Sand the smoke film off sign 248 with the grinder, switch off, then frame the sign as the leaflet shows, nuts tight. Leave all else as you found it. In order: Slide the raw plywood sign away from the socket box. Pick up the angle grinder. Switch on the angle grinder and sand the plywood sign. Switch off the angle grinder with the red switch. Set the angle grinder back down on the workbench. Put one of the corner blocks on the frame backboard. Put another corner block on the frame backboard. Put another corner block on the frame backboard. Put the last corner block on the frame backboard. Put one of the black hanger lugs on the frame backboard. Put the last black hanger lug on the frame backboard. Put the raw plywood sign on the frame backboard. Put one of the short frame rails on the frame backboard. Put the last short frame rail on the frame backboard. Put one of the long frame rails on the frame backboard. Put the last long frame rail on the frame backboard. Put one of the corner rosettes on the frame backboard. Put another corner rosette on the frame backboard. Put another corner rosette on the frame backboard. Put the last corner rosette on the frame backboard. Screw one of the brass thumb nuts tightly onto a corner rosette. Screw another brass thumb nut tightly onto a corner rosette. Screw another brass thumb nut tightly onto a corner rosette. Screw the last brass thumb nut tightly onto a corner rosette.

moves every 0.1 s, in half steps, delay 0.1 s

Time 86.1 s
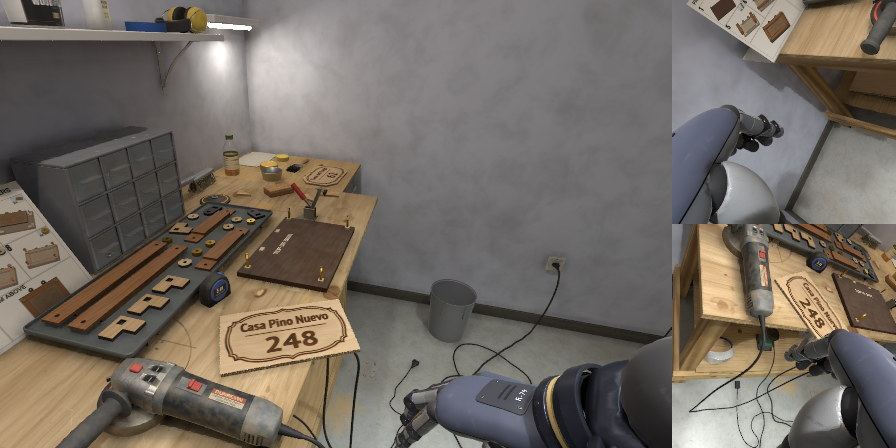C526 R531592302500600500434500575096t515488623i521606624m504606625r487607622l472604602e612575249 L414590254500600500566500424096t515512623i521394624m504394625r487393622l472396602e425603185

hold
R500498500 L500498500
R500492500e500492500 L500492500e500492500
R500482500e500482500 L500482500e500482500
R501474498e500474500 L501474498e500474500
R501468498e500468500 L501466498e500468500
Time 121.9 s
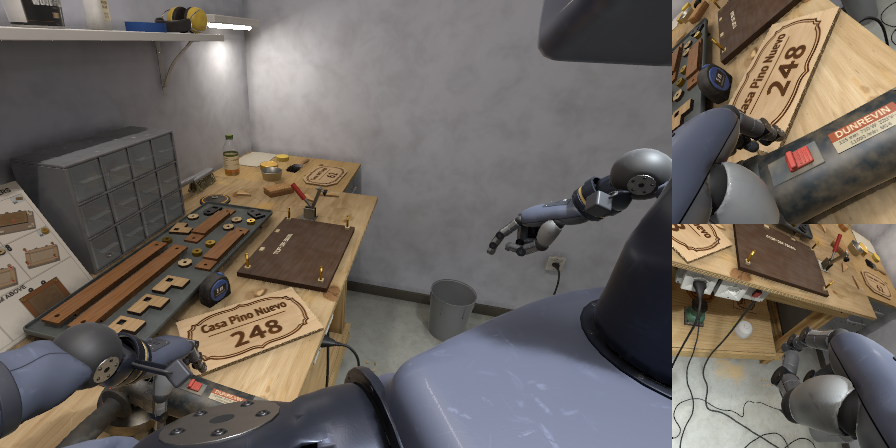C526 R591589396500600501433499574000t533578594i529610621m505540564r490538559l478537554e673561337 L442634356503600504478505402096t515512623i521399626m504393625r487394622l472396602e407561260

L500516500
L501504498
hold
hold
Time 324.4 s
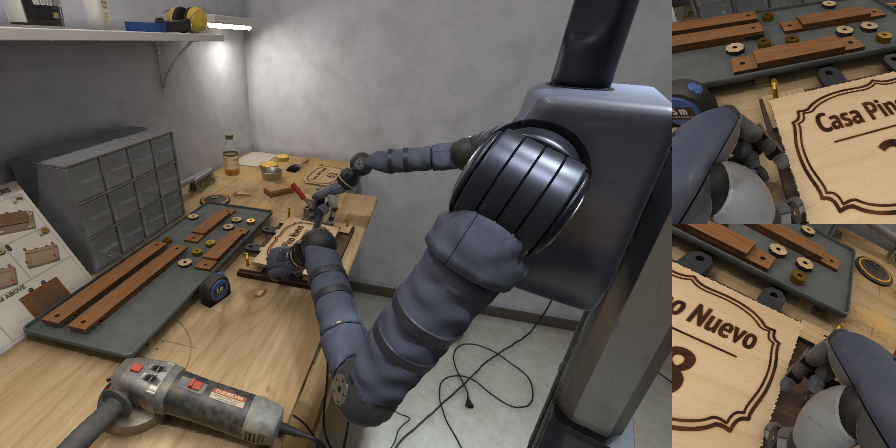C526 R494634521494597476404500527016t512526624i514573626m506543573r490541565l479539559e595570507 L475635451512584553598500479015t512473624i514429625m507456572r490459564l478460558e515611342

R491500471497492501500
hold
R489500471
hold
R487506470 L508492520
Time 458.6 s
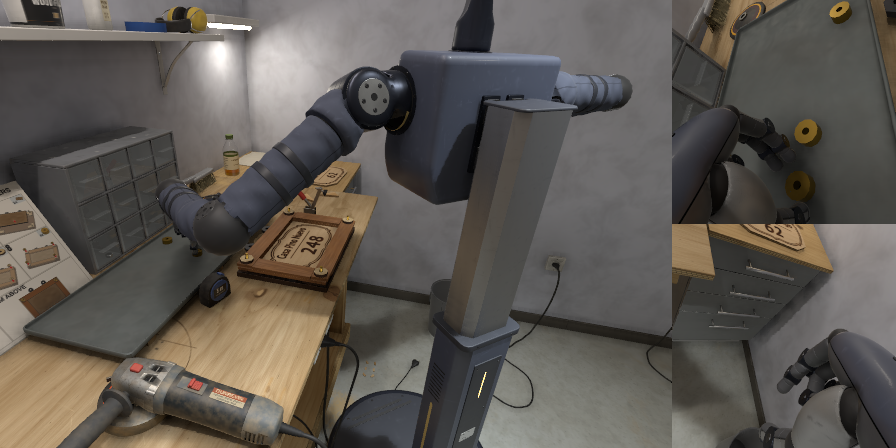C526 R618607586500600500440500580017t515524625i515569626m506544574r491540566l479539560e686527516 L407634477500600499520499402036t515479624i523427626m506428625r490459566l478461560e455574390

L500516500
L500510500
hold
hold
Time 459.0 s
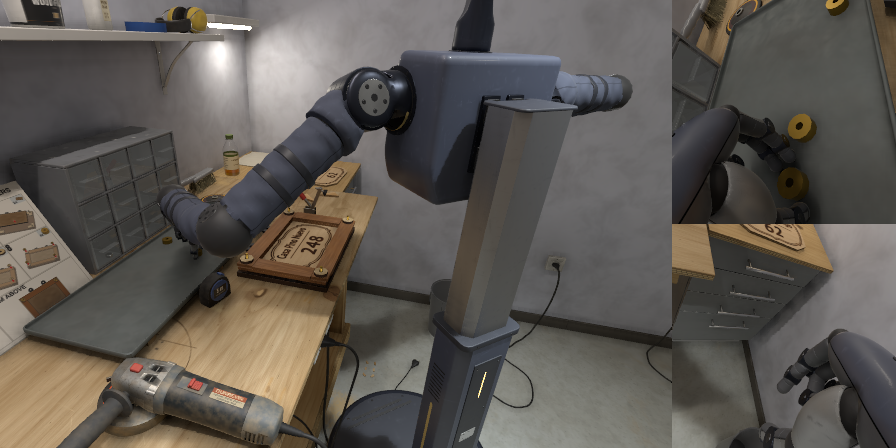C526 R618607586500600500440500580017t515524625i515569626m506544574r491540566l479539560e686527516 L407638477500600499520500402036t515479624i523427626m506428625r490459566l478461560e456575391

Lt500496500i500505500m500504500
Lt500488500i500512500m500512500
Li500513500m500512500
Lt500489500i500511500m500511500
Lt500497499i500502499m500501499r500500499
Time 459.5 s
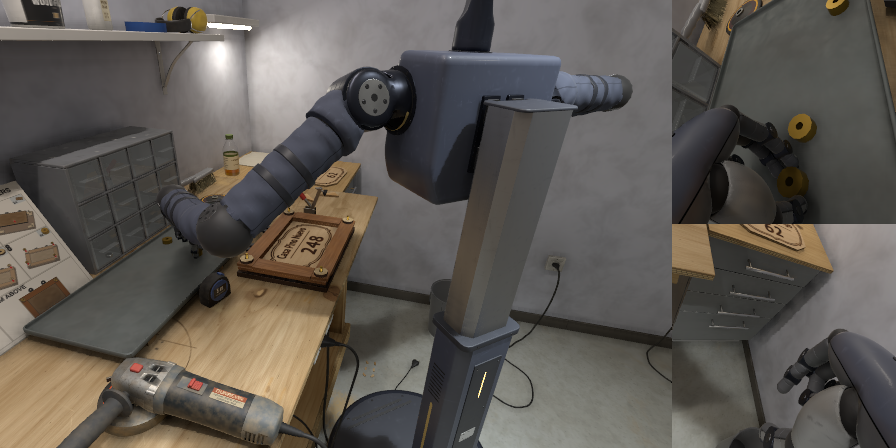C526 R618607586500600500440500580017t515524625i515569626m506544574r491540566l479539560e686527516 L407637477500600500520500402021t515473625i524436626m506436626r490459566l478461560e456575391

Lt501490496i499504497m500503497r500500497l501500498
Lt502483494i498506497m500506496
Lt502482494i499508497r500500497l501500497
Lt502483495i499509498m499508497r500500497l501500497
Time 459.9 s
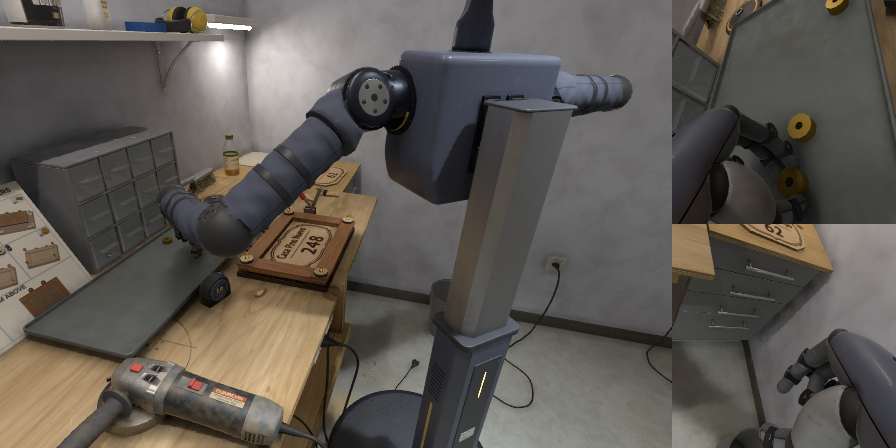C526 R618607586500600500440500580017t515524625i515569626m506544574r491540566l479539560e686527516 L407638477500600499520500402020t515472624i524436625m507436625r490460564l479461558e456575391

Lr500500497
Lr500500497l501500498
Li498509497r500500497l500500498
hold
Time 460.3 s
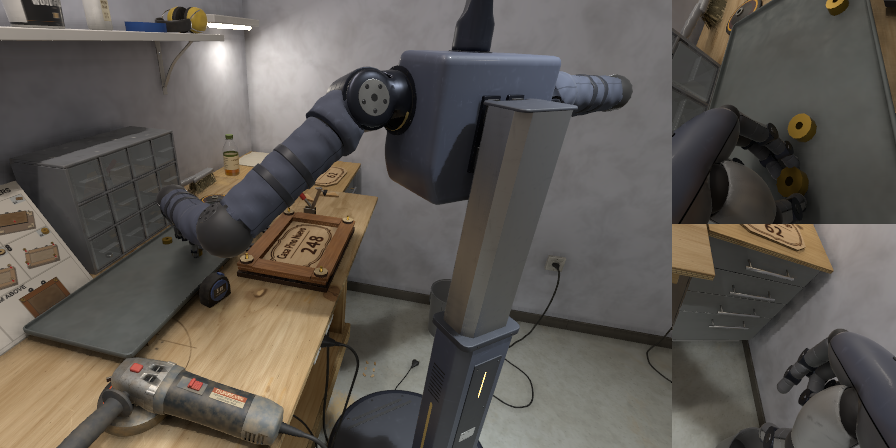C526 R618607586500600500440500580017t515524625i515569626m506544574r491540566l479539560e686527516 L407637477500600500520500402019t515471624i524436626m506437625r490460561l480461555e456575391

Lr500499497l500500498
L500496500
L500490500
L500482500r499499499l500499499
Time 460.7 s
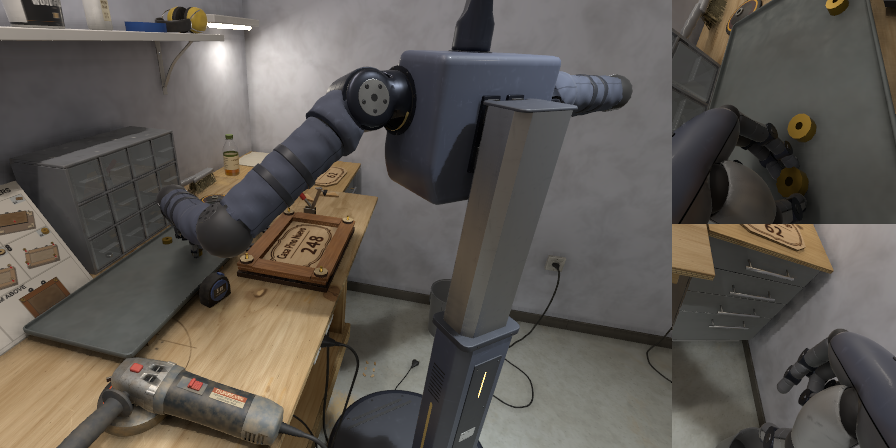C526 R618607586500600500440500580017t515524625i515569626m506544574r491540566l479539560e686527516 L407637477500600500520500402019t515471624i523436625m506437625r491459558l479461553e456575391

L500476500
L500466500
L503456499r500499499l500499499
L512446496501502498500
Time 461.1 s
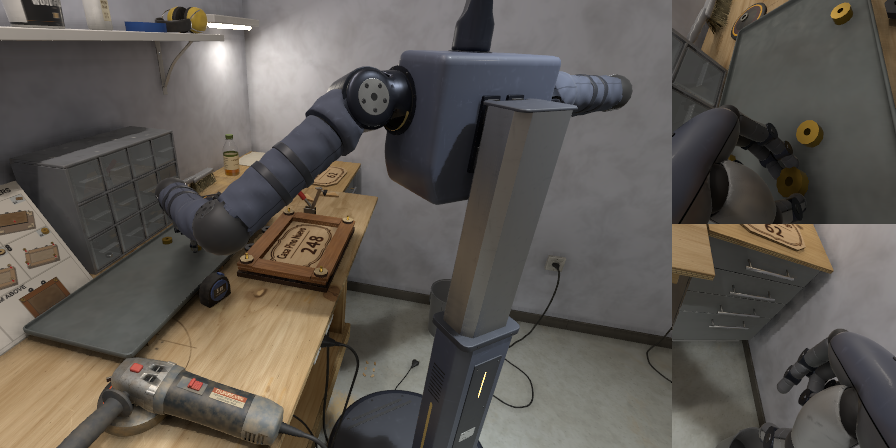C526 R618607586500600500440500580017t515524625i515569626m506544574r491540566l479539560e686527516 L407632477500600500520500402019t515471624i523436625m506437625r490458557l479460552e455573389

L527442490501504498500
L551458482500508500500
L571478474500512500500
L581490469500512500500
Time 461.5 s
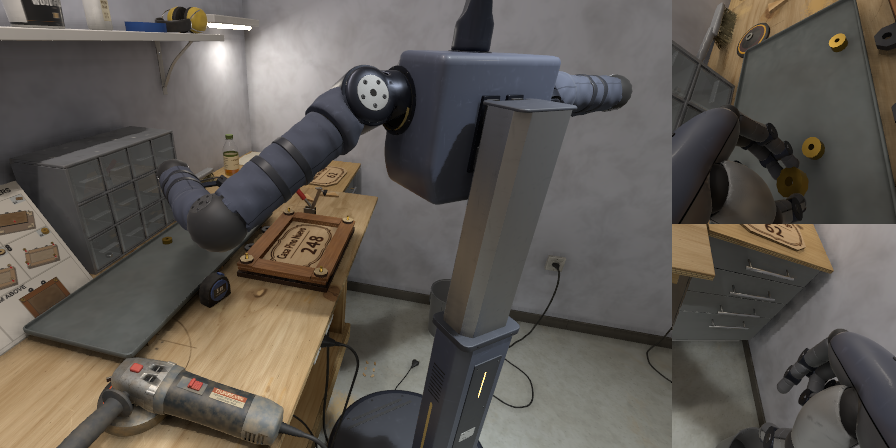C526 R618607586500600500440500580017t515524625i515569626m506544574r491540566l479539560e686527516 L413621475500600500517500401019t515471624i523436625m506437625r490458556l478459551e456568383

L585494468500512500500
L585498468499514497500
L580502471499514497500
L566502476500510500500
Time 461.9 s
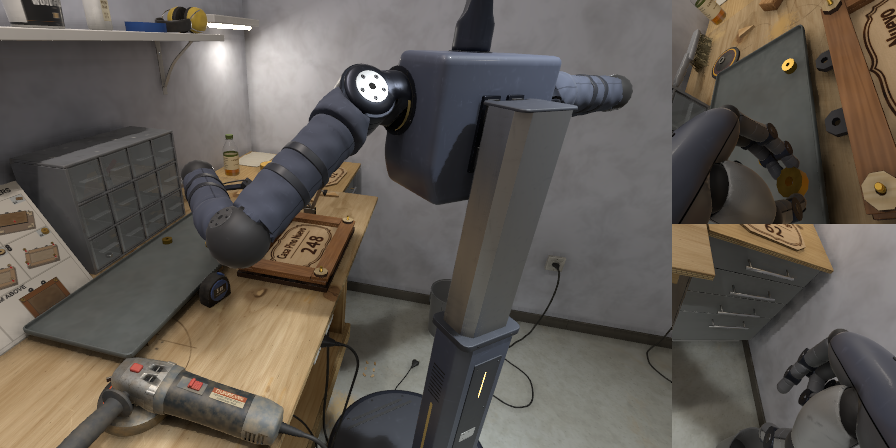C526 R618607586500600500440500580017t515524625i515569626m506544574r491540566l479539560e686527516 L432619468500600500507500400019t515471624i523436625m506437625r490458556l478459551e467569373

L546502482500506500500
L524502492
L507502498499502497500
hold
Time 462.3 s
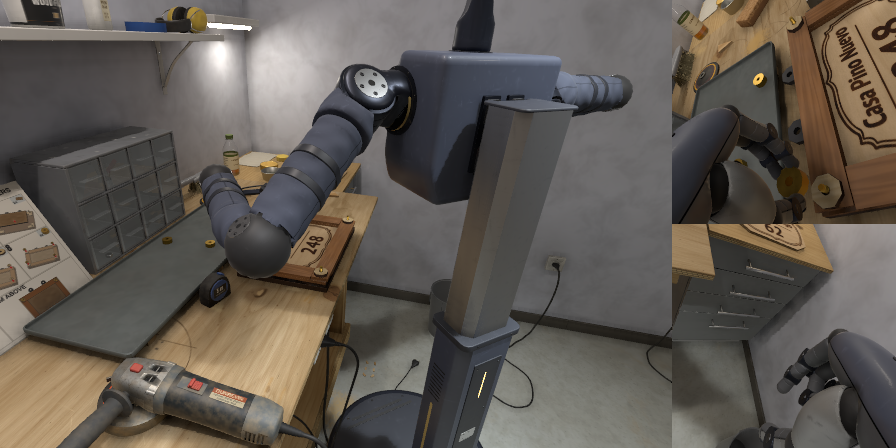C526 R618607586500600500440500580017t515524625i515569626m506544574r491540566l479539560e686527516 L443620464499600500502500400019t515471624i523436625m506437625r490458556l478459551e474569368

hold
L508518496
L517532495502500501500
L514530496
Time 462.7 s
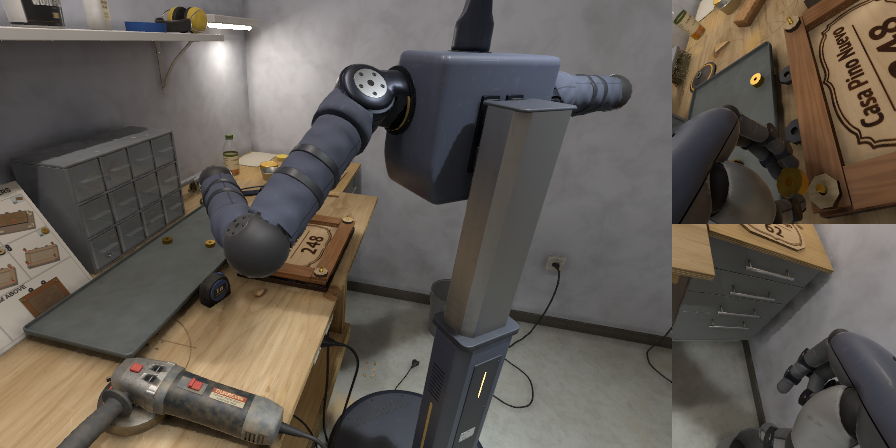C526 R618607586500600500440500580017t515524625i515569626m506544574r491540566l479539560e686527516 L443622463500600499502499400019t515471624i523436625m506437625r490458556l478459551e474569368

L505520498t501484495r500499499l500499500
hold
L500502500
hold
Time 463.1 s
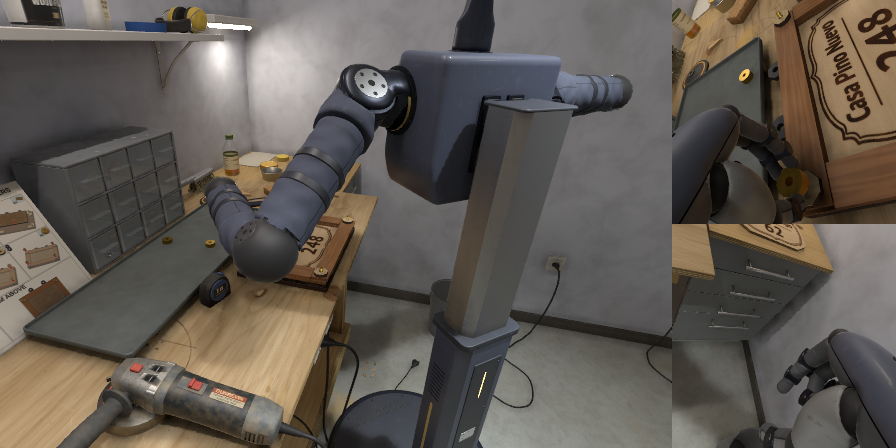C526 R618607586500600500440500580017t515524625i515569626m506544574r491540566l479539560e686527516 L445626463500600500502500400019t515471624i523436625m506437625r490457556l478458551e477571368

hold
L500502500
L500506500
L500508500
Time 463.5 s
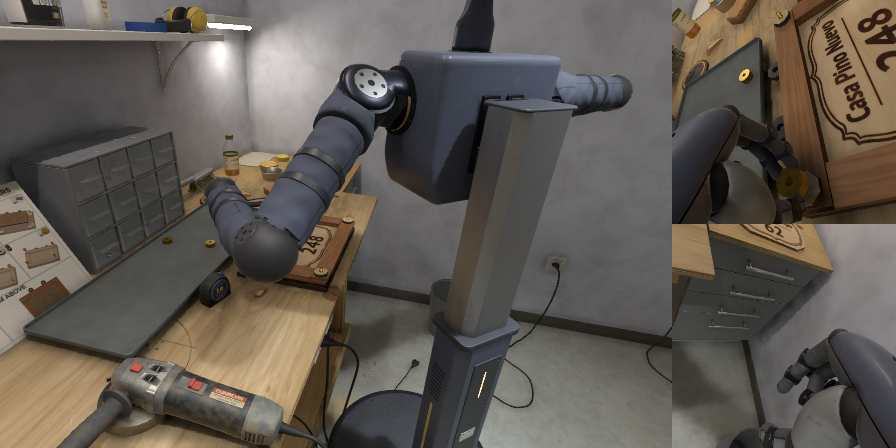C526 R618607586500600500440500580017t515524625i515569626m506544574r491540566l479539560e686527516 L445627463500600500502500400019t515471624i523436625m506437625r490457556l478458551e477571368

L500510500
L500512500
L500512500
L500508500
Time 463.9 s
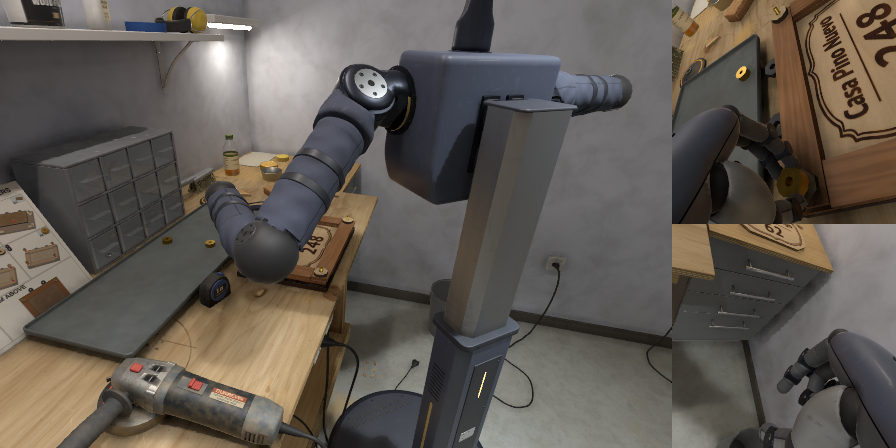C526 R618607586500600500440500580017t515524625i515569626m506544574r491540566l479539560e686527516 L445629463500600500502500400019t515471624i523436625m506437625r490457556l478458551e477572368

hold
hold
L500500506t500492498i499505499m500504499
L498500512t501500500i500500501m500501500
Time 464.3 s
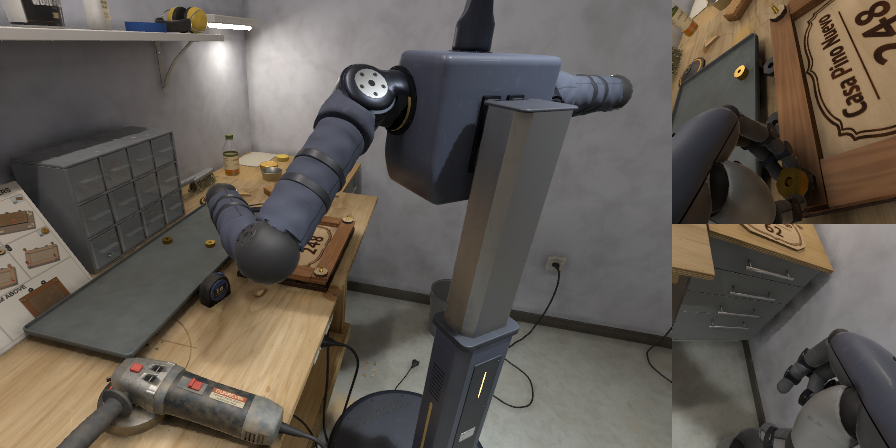C526 R618607586500600500440500580017t515524625i515569626m506544574r491540566l479539560e686527516 L445630463500600500502500400020t515472624i523437625m506438625r490457556l478458551e477572369

L486500521t500501500i500498500m500498500
L476500527t500500499i500495500m500495500
L479498535t500499499i500495499m500494500
L489498537t500501499i500491500m500491500r500501502l500501501
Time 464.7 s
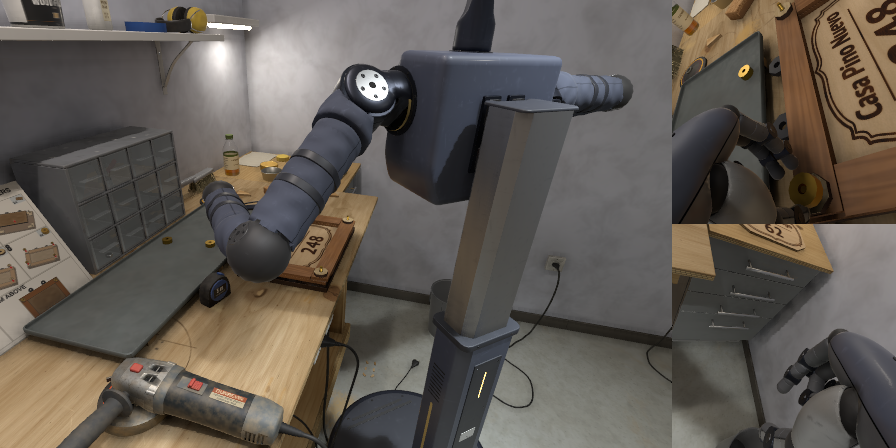C526 R618606585500600500440500580017t515524625i515569626m506544574r491540566l479539560e686527516 L442630467500600500502500400030t514480625i523434625m506435625r490457556l478458551e474573371

L505498534m500492500r500504503l500500503
L518498527t503500500r500501505l500501504
L529498514r500501504l501503504
L535500502t506500501r500499505l501502505
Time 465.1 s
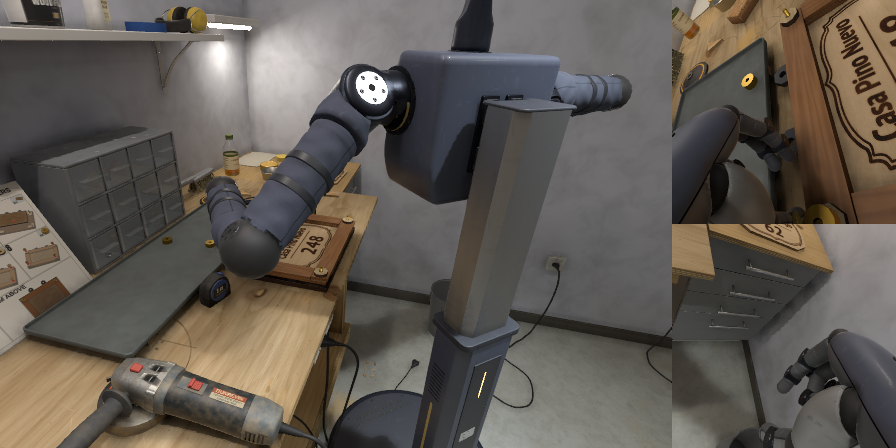C526 R618607586500600500440500580017t515524625i515569626m506544574r491540566l479539560e686527516 L443630474500600500501500400039t510481624i523427625m506426625r490459560l478459554e470575376

L536502489t508502501m501500500r500501505
L530502475t509506501
L514504465t507509501r500500502l500500502
L498502463t503511501r500500501
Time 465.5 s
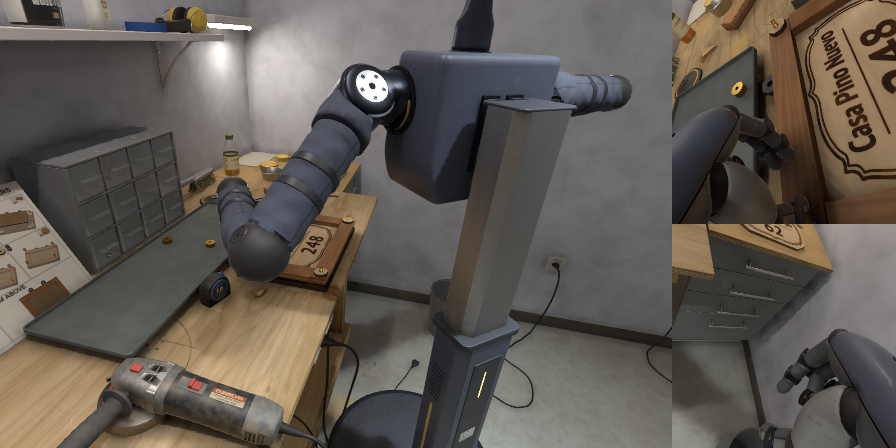C526 R618607586500600500440500580017t515524625i515569626m506544574r491540566l479539560e686527516 L449629471500600500501500400033t519475623i523427625m507426625r490460565l478461559e473575373

L481502470t499511501
L470502483t497503501
L468502499t496497500
L473500512t496495500
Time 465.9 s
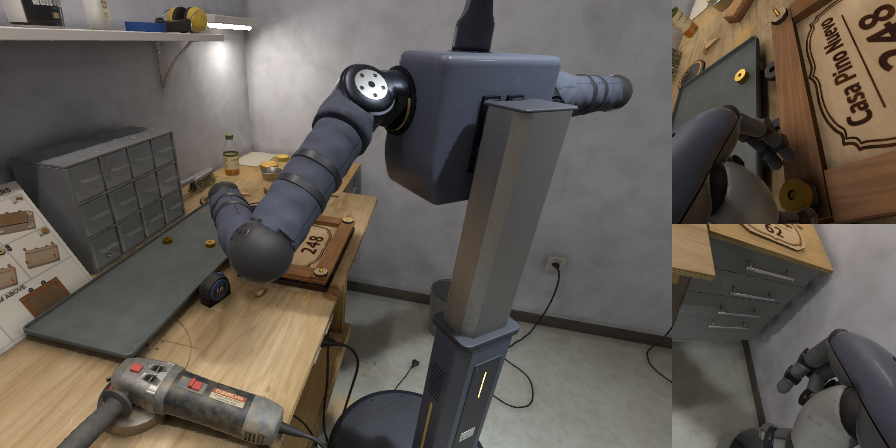C526 R618606585500600500440500580017t515524625i515569626m506544574r491540566l479539560e686527516 L445630466500600500502500400043t518485625i523427625m507426625r490460566l478461560e475572370

L481498523
L490500528t498494499
L504500531t500492499
L517500529t501492499
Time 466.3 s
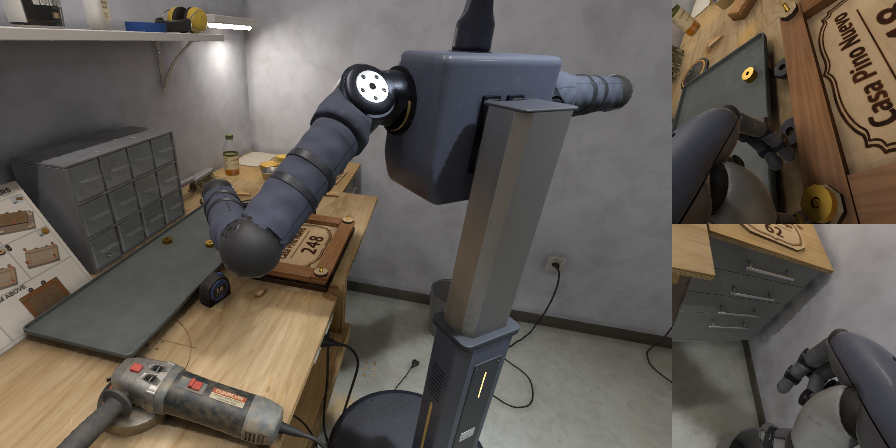C526 R618606585500600500440500580017t515524625i515569626m506544574r491540566l479539560e686527516 L441630471500600500502500400042t512484624i523427625m507426625r490460566l478461560e470573374

L529498519t503494500
L535498504t504497500
L534500487t505500501
L528502474t505504501
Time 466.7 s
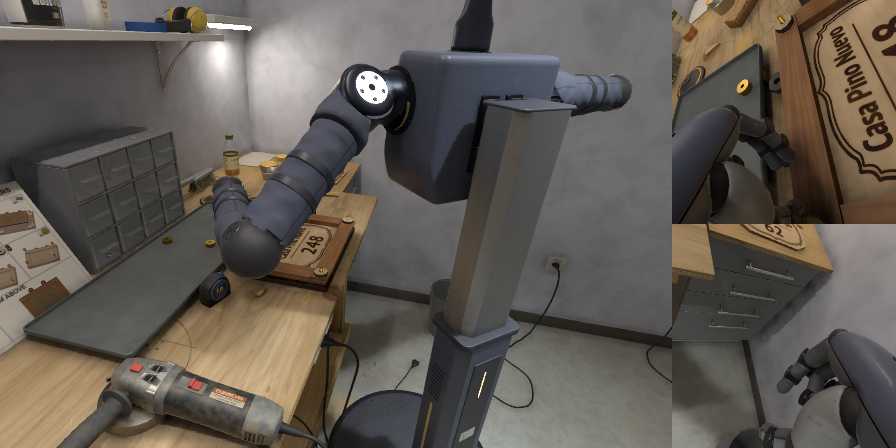C526 R618607586500600500440500580017t515524625i515569626m506544574r491540566l479539560e686527516 L447630473500600500501500400031t513472623i523427625m507426625r490460566l478461560e471575374

L514502467t505507501
L497504465t503510501
L483504471t499511501
L469502479t496511501
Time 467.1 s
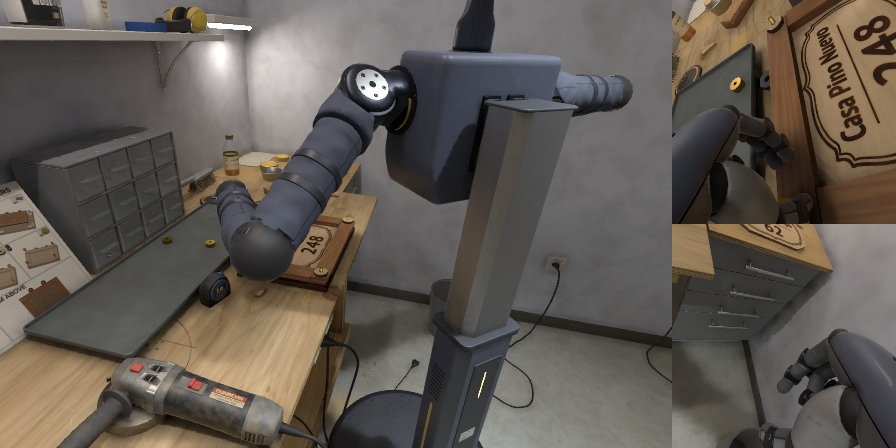C526 R618607586500600500440500580017t515524625i515569626m506544574r491540566l479539560e686527516 L449630468500600501502501400034t521476624i523427625m507426625r490460566l478461560e475573371

L463502496t494508501
L466502511t493504500
L479500522t495500500
L490498528t497497500
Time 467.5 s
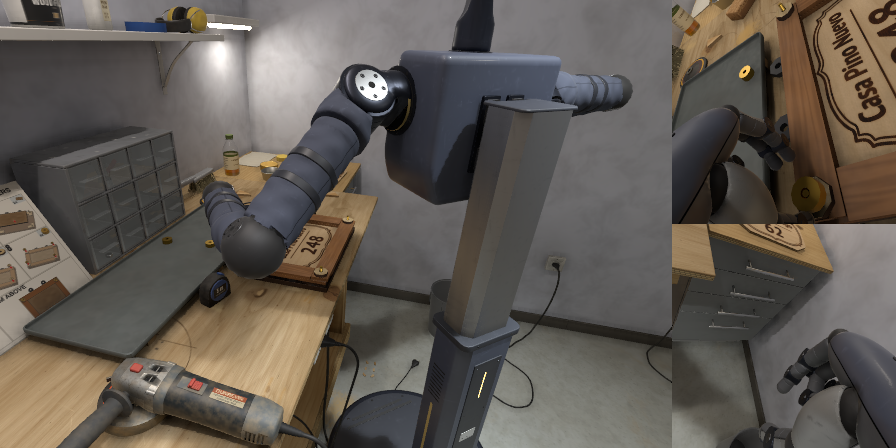C526 R618606586500600500440500580017t515524625i515569626m506544574r491540566l479539560e686527516 L442630468500600500502500400045t515486625i523427625m507426625r490460566l478461560e472571371

L505498529t499495500
L519500526t501494500
L529500514t503494500
L535500504t507494500
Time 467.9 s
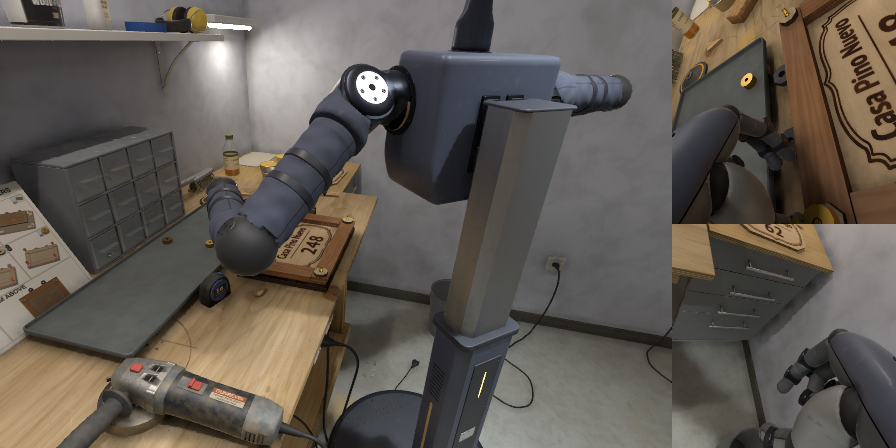C526 R618607586500600500440500580017t515524625i515569626m506544574r491540566l479539560e686527516 L443630474500600500501500400041t508483624i523427625m507426625r490460566l478461560e468573375

L536502489t509497500
L528502474t510502501
L514502465t508506501
L498504463t504508501
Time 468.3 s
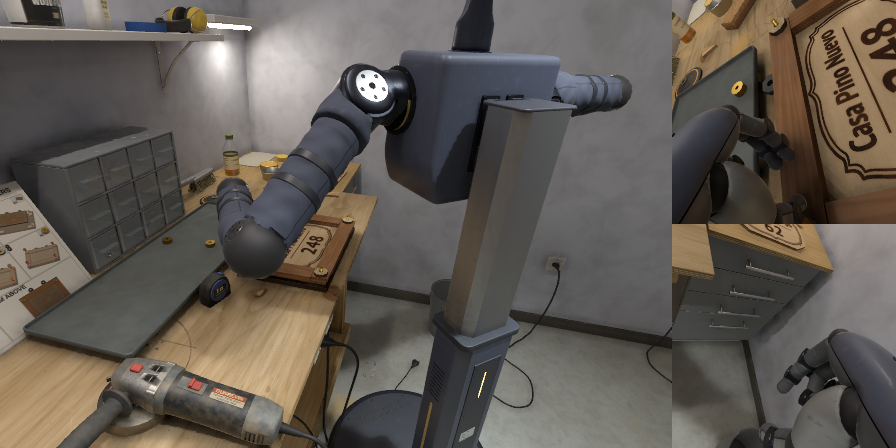C526 R618607586500600500440500580017t515524625i515569626m506544574r491540566l479539560e686527516 L449630472500600500501500400031t517472623i523427625m507426625r490460566l478461560e472574373

L481504470t500509501
L472502477t498508501
L481498481t495505501
L492498480t494503500
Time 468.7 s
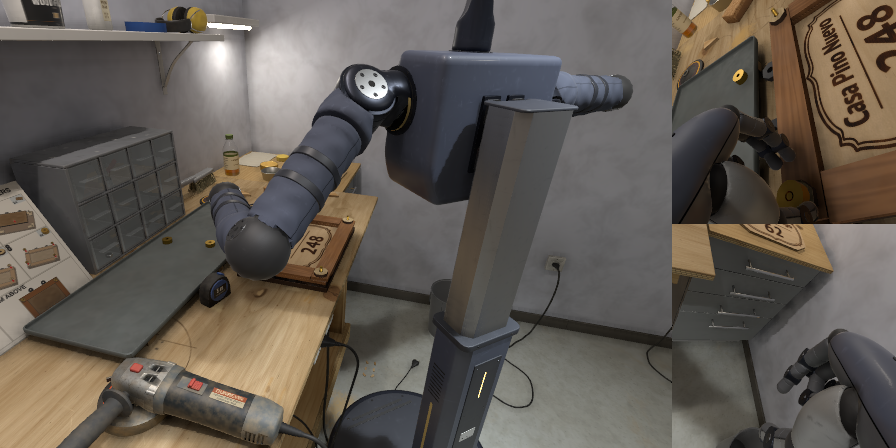C526 R618607586500600500440500580017t515524625i515569626m506544574r491540566l479539560e686527516 L445630465500600500502500400041t520483625i523427625m507426625r490460566l478461560e474571369

L500500487t496499500
L500500494t498497499
hold
L500500500
